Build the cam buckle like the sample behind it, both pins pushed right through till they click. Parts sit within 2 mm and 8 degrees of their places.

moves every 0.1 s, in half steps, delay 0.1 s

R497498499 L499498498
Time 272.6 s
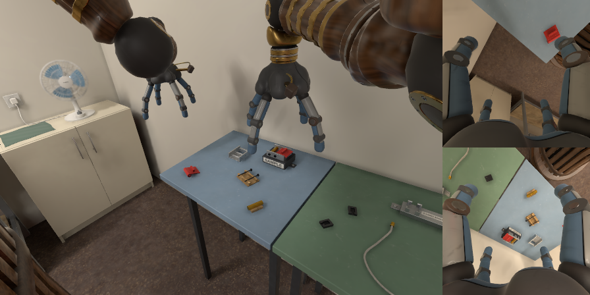C530 R532570383500600500436500577195t500390679i609500679m500609679r391500679e538508279 L440576470500600500564500423195t500610679i610500679m500390679r390500679e459510368

Li503500499r497500499
L497500499i513500495r487500495
Li523500489r477500489
Li529500483r471500483
Li523500484r477500484
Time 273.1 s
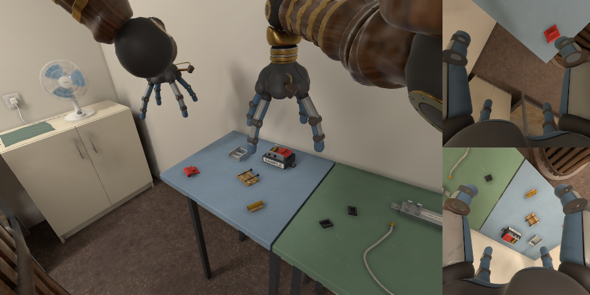C530 R532570383500600500436500577195t500390679i609500679m500609679r391500679e538508279 L440576470500600500564500423195t500610679i626500672m500390679r374500672e459510368

Li514500489r486500489
Li507500494r493500494
hold
Lt500499500m500501500
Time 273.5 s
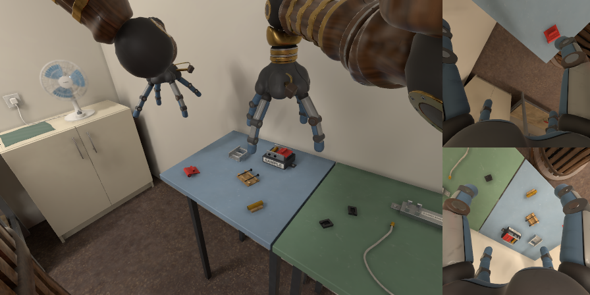C530 R532570383500600500436500577195t500390679i609500679m500609679r391500679e538508279 L440576470500600500564500423195t500610679i645500659m500390679r355500659e459510368

R500498493 L501500494t500494500i501500499m500506500
R501498484 L507502485t500489500m500512500
R504498471 L516506474500502500500t500489500m500512500
R508498455 L527508462500504500500t500491500m500511500
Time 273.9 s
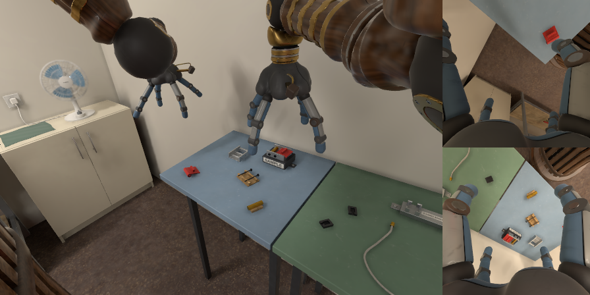C530 R532570381500600500436500577195t500390679i609500679m500609679r391500679e538508278 L441577468500600500563500423182t500601679i646500658m500399679r355500658e459510366

R514498439 L537512445500506500500t500494500m500511500
R515498424 L547518431500506500500t500495500m500511500
R517498413 L554522424500506500500t500495500m500511500
R520498406 L559522420500506500500t500493500m500511500
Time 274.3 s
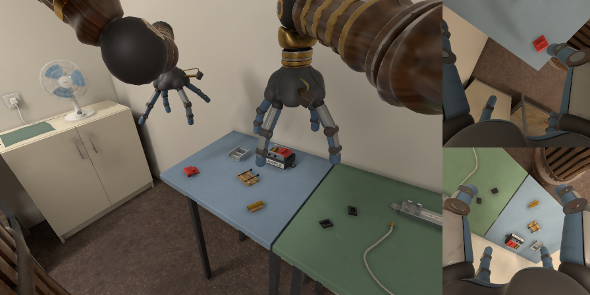C530 R535570367500600501436499577195t500390679i609500679m500609679r391500679e537509265 L451580456500600500560500420160t500593679i646500657m500412679r355500658e459510354

R522498405 L559522420500508500500t500492500m500511500
R520498406e494484414 L556524420499508498500t500492500m500512500
R518498407 L558524421497508499500t500492500m500512500
R518498407 L558524421498506501500t500492500m500512500
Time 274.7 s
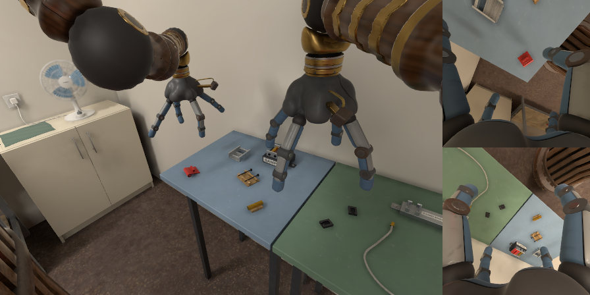C530 R540570346500600501436499577195t500390679i609500679m500609679r391500679e534508245 L464586438500600501556500417138t500583679i646500657m500426679r355500658e458507336

R520498406 L558524421500506500500t500492500m500512500
R520498406 L558522421499508498500t500492500m500512500
R518496407 L556522420499508498500t500492500m500512500
R517496413 L559522420500508500500t500490500m500512500
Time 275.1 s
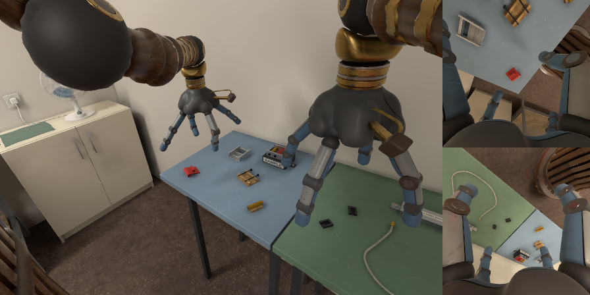C530 R545570325500600501436499577195t500390679i609500679m500609679r391500679e530503225 L477591420500600500551500414114t500573679i646500657m500440679r355500658e456503322

R515498427 L558524421500508500500t500489500m500513500
R511498442 L558524421499506498500t500488499m500513495
R508498455 L558522421499506498500t500488499m500513490
R504498471 L558522421500508500500t500488500m500511488
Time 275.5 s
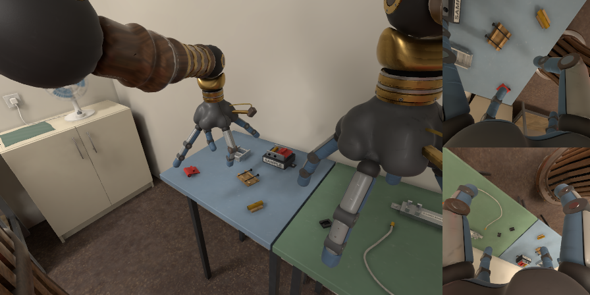C530 R549570310500600501436499577195t500390679i609500679m500609679r391500679e525497210 L491596403500600500547500412085t500560679i646500657m500455677r355500658e453498311

R501498484 L556522423500508500500t500489500m500512488
L553522425499508498500t500489497m500511493
L547518434499506498500t500488490m500511496
L539514447499504498500t500489489m500510499
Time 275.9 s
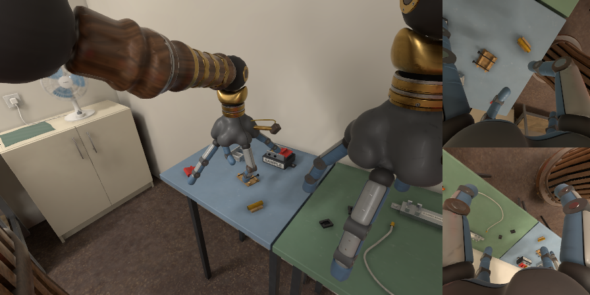C530 R549570307500600500436500577195t500390679i609500679m500609679r391500679e524495206 L503601386500600500542500409056t500545677i646500657m500470664r355500658e451495304

L527510462499504498500t500488488m500506500
L516506474t500489493m500505500
L507502485t500491496m500504500
L501500494t500494498
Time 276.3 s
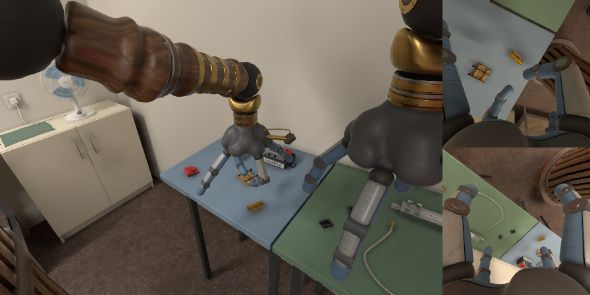C530 R549570307500600500436500577195t500390679i609500679m500609679r391500679e524495206 L509604378500600500540500408033t500530664i646500657m500478663r355500658e450494301

L497498499500500500500t500496499
Lt500496500
Lt500494500
hold
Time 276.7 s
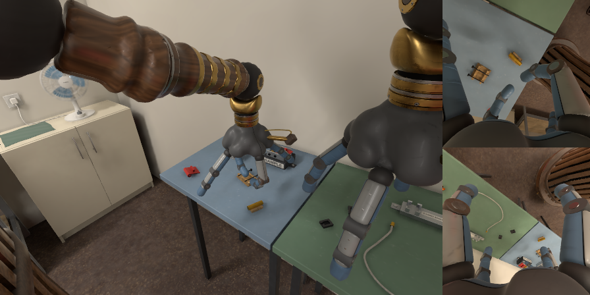C530 R549570307500600500436500577195t500390679i609500679m500609679r391500679e524495206 L509604378500600500540500408024t500523663i646500657m500480663r355500658e450494301

Lt500499499i499500501m500503498
R496496501 L496498501t500499500i500500501m500500499
R494496502
L496498501m500499501
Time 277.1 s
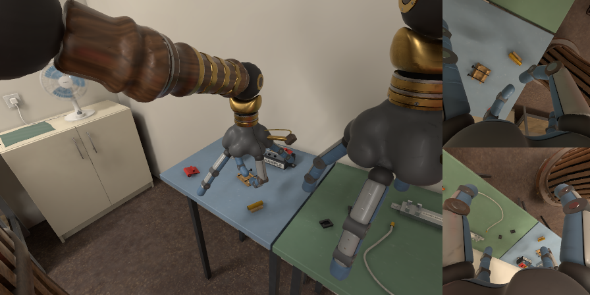C530 R549569307500600500437500577195t500390679i609500679m500609679r391500679e524495206 L509604378500600500540500408020t500521662i646500657m500481662r355500658e450494301

Lt500499500
Li501500499
R497500499 L497500499
R497510499e497516499 L497510499e501512502
R497526499e497532499 L497528499e501528502
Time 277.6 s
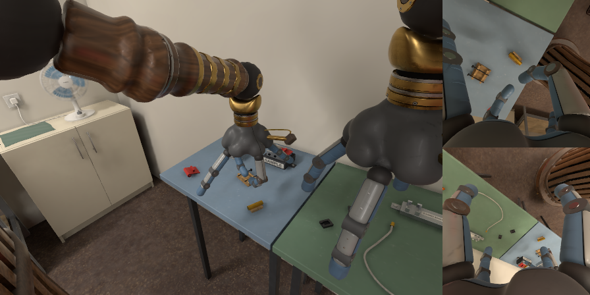C530 R549570307500600500436500577195t500390679i609500679m500609679r391500679e524495207 L509604378500600500540500408020t500520663i645500659m500480663r355500658e450494301

R497538499e498542501 L497540502e502540503
R498544501e500542500 L498544501e502542503
R497542502e501540502 L498542501e501542502
R496532501e502538499 L496532501e502538499
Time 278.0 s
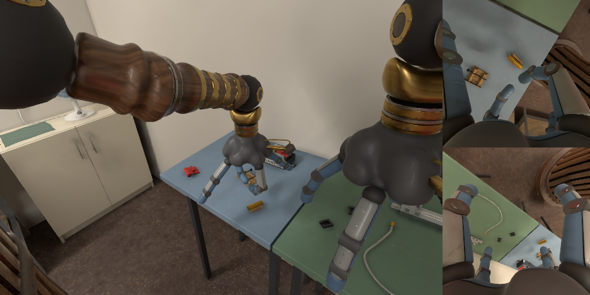C530 R549579307500600500436500577195t500390679i609500679m500609679r391500679e523505207 L509613378500600500540500408020t500520663i645500659m500480663r355500658e450504301

R497514499e502522499 L496514501e502522499
L497502499e503506501
hold
hold
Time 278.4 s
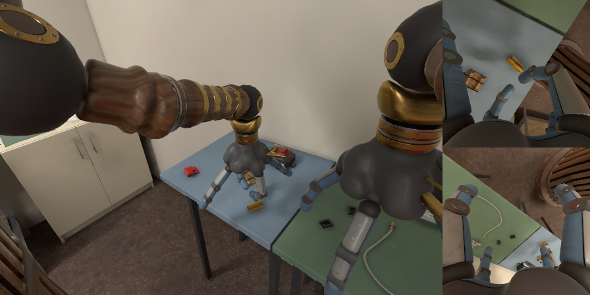C530 R549582307500600500437500577195t500390679i609500679m500609679r391500679e523508207 L509616378500600500540500408020t500520663i645500659m500480663r355500658e450506301

hold
hold
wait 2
L500506500
L504514499
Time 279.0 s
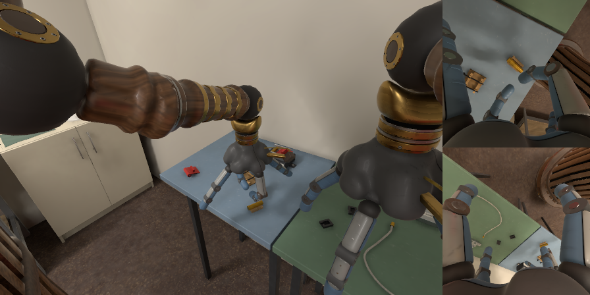C530 R549582307500600500436500577195t500390679i609500679m500609679r391500679e523508207 L509616378500600500540500408020t500520663i645500659m500480663r355500658e450506301

L509524499
L513532498
L513536498
L511534498
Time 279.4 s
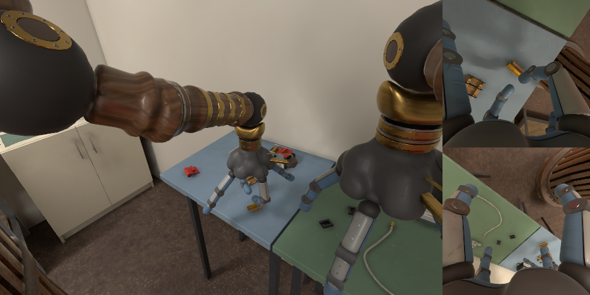C530 R549582307500600500436500577195t500390679i609500679m500609679r391500679e523508207 L511622377500600500540500408020t500520663i645500659m500480663r355500658e451508304

L504526499
L500520500
L497514499
L497508499
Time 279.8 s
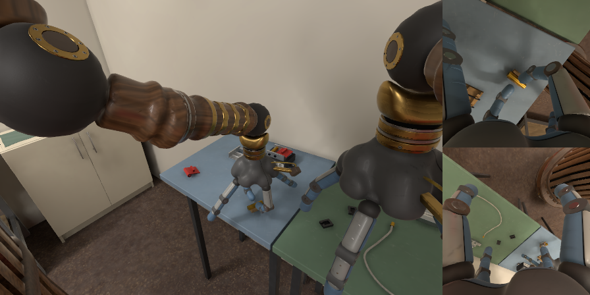C530 R549582307500600500436500577195t500390679i609500679m500609679r391500679e523508207 L513629377500600500540500408020t500520663i645500659m500480663r355500658e451511308

hold
hold
Lt500498500m500503499
Lt500495500m500505499
Lm500505500
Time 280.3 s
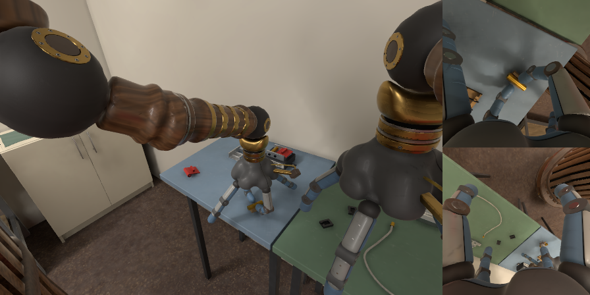C530 R549582307500600500436500577195t500390679i609500679m500609679r391500679e523508207 L513629377500600500540500408019t500519663i645500659m500481663r355500658e451511308

Lt500495500m500505500
Lt500495500m500505500
Lt500495500m500505500
Lt500500499m500501500
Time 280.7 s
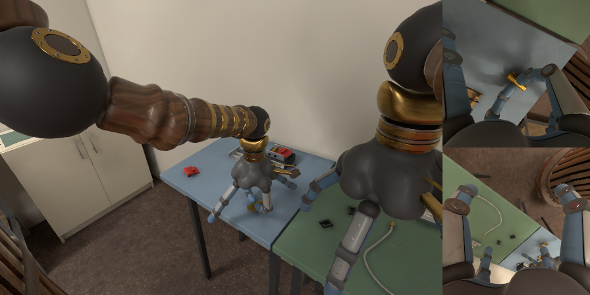C530 R549582307500600500436500577195t500390679i609500679m500609679r391500679e523508207 L513629377500600500540500408007t500513663i645500659m500486663r355500658e451511308

Lt500499498i499500500m500504497r503500503
Li497500502m500504496r507500506
Lt500497499i496500503m500505497
Li499500501
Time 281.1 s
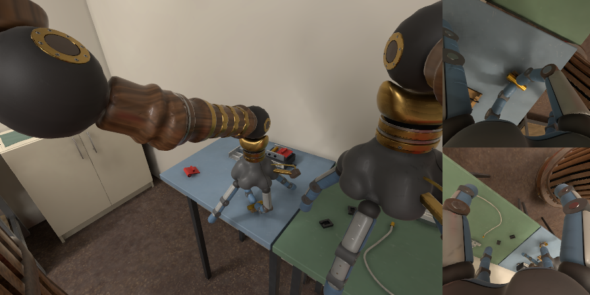C530 R549582307500600500436500577195t500390679i609500679m500609679r391500679e523508207 L513629377500600500540500408007t500514663i641500662m500487663r357500660e451511308

Li501500499m500504498r505500503
Lt500497498m500504497r505500504
Li501500499r505500504
L497498502
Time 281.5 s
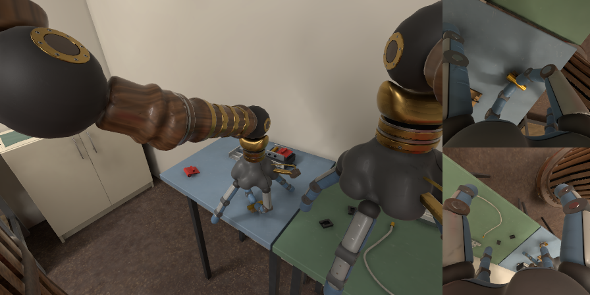C530 R549582307500600500436500577195t500390679i609500679m500609679r391500679e523508207 L513629377500600500540500408007t500513663i635500667m500487664r365500666e451511308

L497494502
L497484502m500505497r500500499
L497474502
L496466512500504500500r500500499
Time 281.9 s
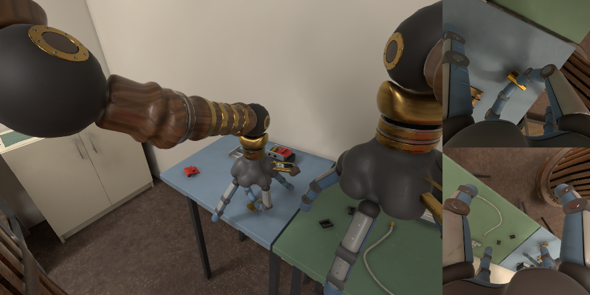C530 R549582307500600500436500577195t500390679i609500679m500609679r391500679e523508207 L513627377500600500540500408007t500513663i635500667m500487664r367500668e451511307

L493462525500510500500r501500501
L490464546500520500500
L488472564500530500500
L486484582500538500500
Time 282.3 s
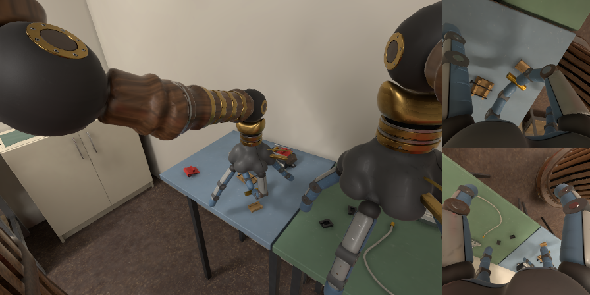C530 R549582307500600500436500577195t500390679i609500679m500609679r391500679e523508207 L512619385500600500529500404007t500513663i635500667m500487664r367500668e452510307

L484492593500544500500e510532564
L482496600500548500500e510534571
L482496600500548500500
L483496599499548498500
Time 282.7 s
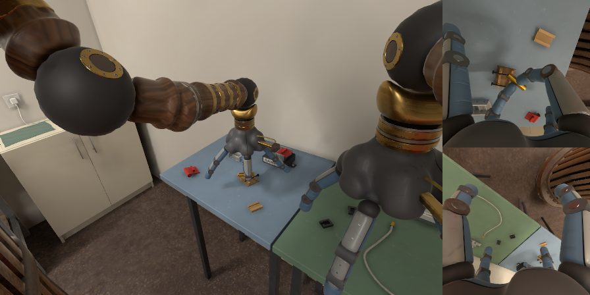C530 R549582307500600500436500577195t500390679i609500679m500609679r391500679e523508207 L509618405499600500495500400007t500513663i635500667m500487664r368500668e453517320

L483496599499550498500
L482496600502550499500
L482496597502548499500e504518580
L483500595501544497500e507512580
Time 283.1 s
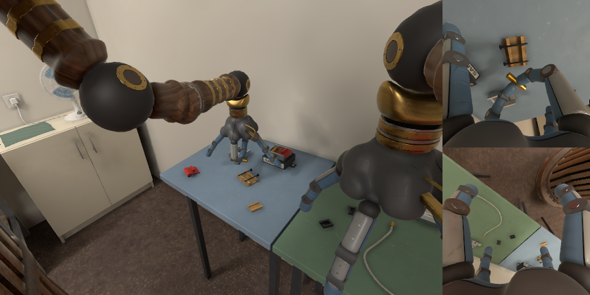C530 R549582307500600500437500577195t500390679i609500679m500609679r391500679e523508206 L506617427499600500458500409007t500513663i635500667m500487664r368500668e453524338

L483506592501542497500e506510579
L486510575502534499500
L489512558502522499500
L493514536502512499500
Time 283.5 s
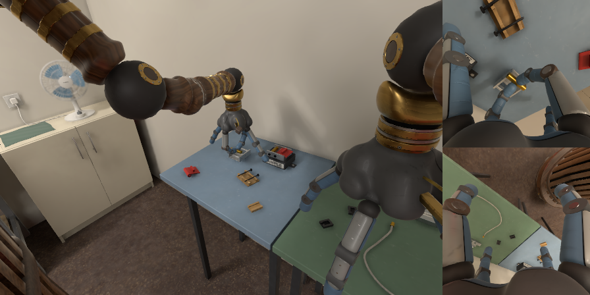C530 R549582307500600500437500577195t500390679i609500679m500609679r391500679e523508206 L503619445499600500434499425007t500513663i635500667m500487664r368500668e455527354

L495512518
L497504507
L497500502501500497500
L497498499
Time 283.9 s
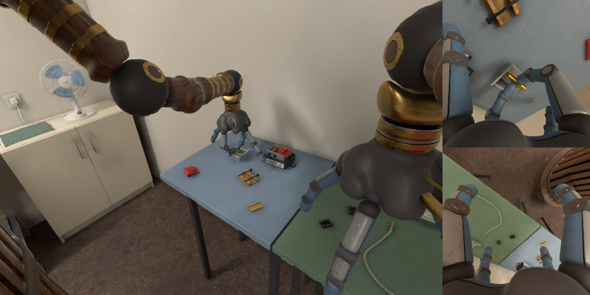C530 R549582307500600500436500577195t500390679i609500679m500609679r391500679e523508206 L503622449500600500431500427007t500513663i635500667m500487664r368500668e455527360

hold
hold
hold
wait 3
L498504501498500497500
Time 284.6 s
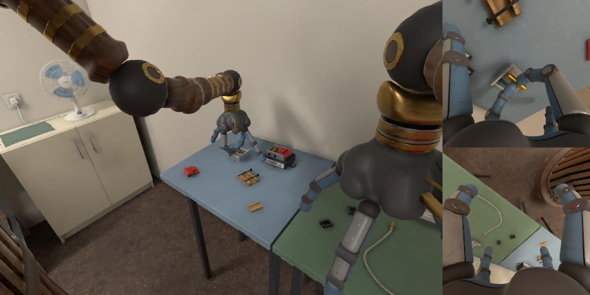C530 R549582307500600500436500577195t500390679i609500679m500609679r391500679e523508206 L503622449500600500431500427007t500513663i635500667m500487664r368500668e454527359

L499508503493500493500
L499512503493500493500
L498512501495500493500
L497508502
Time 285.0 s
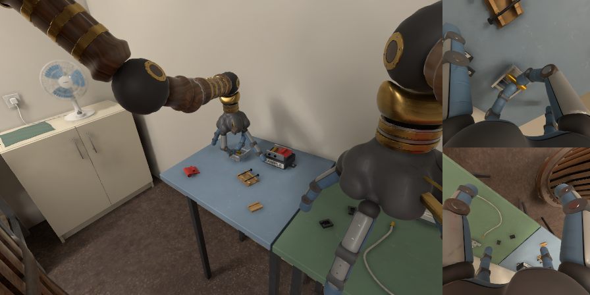C530 R549582307500600500437500577195t500390679i609500679m500609679r391500679e523508206 L503624449504600496431500427007t500513663i635500667m500487664r368500668e455527362

L496504501
L496500501
L496500501501500502500
L497504499505500507500
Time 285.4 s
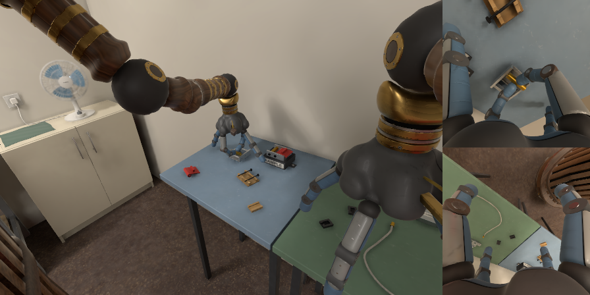C530 R549582307500600500436500577195t500390679i609500679m500609679r391500679e523508206 L503625450505600496431500427007t500513663i635500667m500487664r368500668e454527362

L499508498508500509500
L499510498506500505500
L498512501504500502500
L496514501
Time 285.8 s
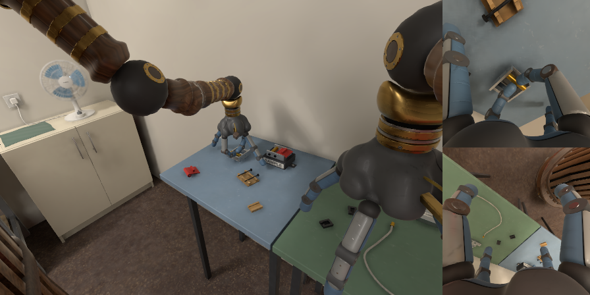C530 R549582307500600500436500577195t500390679i609500679m500609679r391500679e523508206 L503628450500600500431500427007t500513663i635500667m500487664r368500668e454528362

L497512499
L497508499
L497504499
L492502496
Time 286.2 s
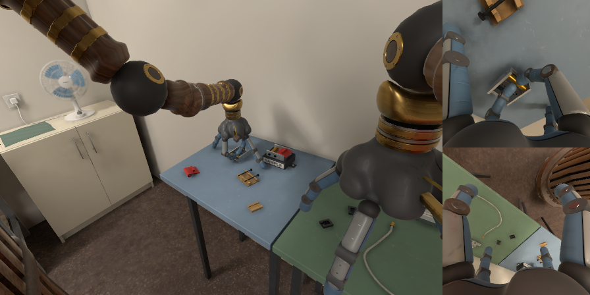C530 R549582307500600500436500577195t500390679i609500679m500609679r391500679e523508206 L503630450500600501431500427007t500513663i635500667m500487664r368500668e453528363

L489502491
L484502484e498502487
L479500480
L479500480
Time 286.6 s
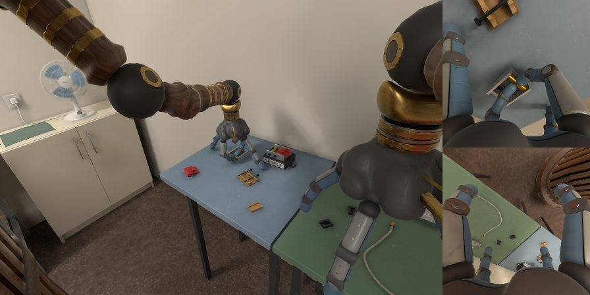C530 R549582307500600500437500577195t500390679i609500679m500609679r391500679e523508206 L501630447500600501431501427007t500513663i635500667m500487664r368500668e452529361

L481498484
L488498489
hold
hold
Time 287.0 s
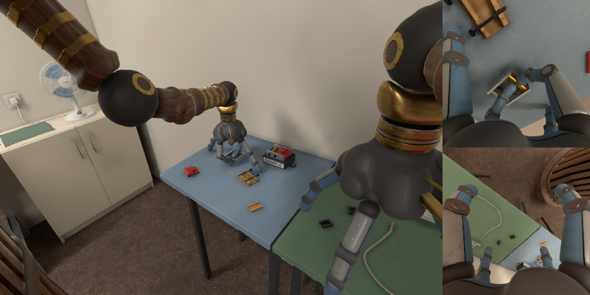C530 R549582307500600500436500577195t500390679i609500679m500609679r391500679e523508206 L498630445500600501431501427007t500513663i635500667m500487664r368500668e449530356

hold
L497500499t500499499i502500499m500503498
Lt500499500i501500500m500501500
Lt500501500m500499500
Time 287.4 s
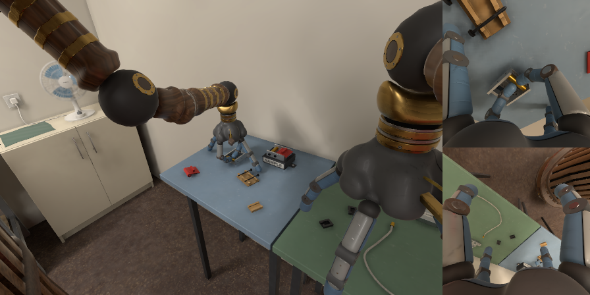C530 R549582307500600500436500577195t500390679i609500679m500609679r391500679e523508206 L498630445500600500431500427007t500513663i635500667m500487664r368500668e449530356

Lt500502500m500498500
Lt500503500m500497500
Lt500504500m500496500
Lm500496500r499500499
